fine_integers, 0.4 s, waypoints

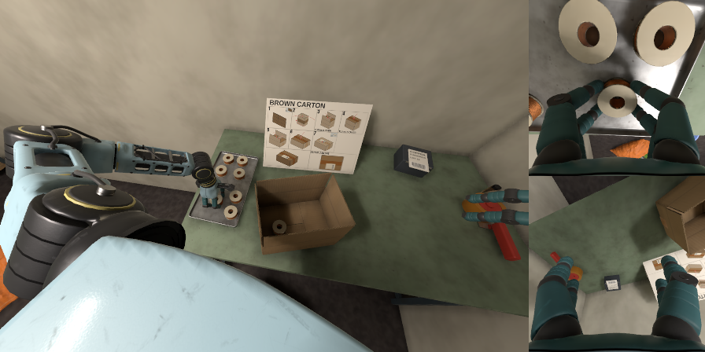R 427 -290 377, 27 7 -96, -2 100 6, 112, tips 18 -66 131, 19 67 131, -19 66 131, -19 -66 131. L 321 378 23, 0 0 -100, -94 -35 0, 34, tips 18 25 131, 19 -25 131, -19 -25 131, -19 25 131. Base. Head 29 54. Camera 116 36 679, 50 29 -81, 49 -87 0
42703,-29049,37727,-161,28662,940,11170,1840,-6596,13114,1857,6673,13096,-1857,6623,13087,-1857,-6590,13100,32120,37784,2325,25771,-17948,-82,3404,1823,2517,13082,1857,-2507,13090,-1857,-2484,13120,-1857,2531,13107,0,0,0,5144,9512

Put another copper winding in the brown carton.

42705,-29041,37729,-159,28657,955,11170,1841,-6558,13094,1857,6638,13110,-1857,6609,13046,-1857,-6612,13064,32207,37707,4970,25771,-17949,-82,1810,1823,1613,12883,1857,-822,12606,-1857,-709,12639,-1857,861,12636,7,7,-3,5142,9511
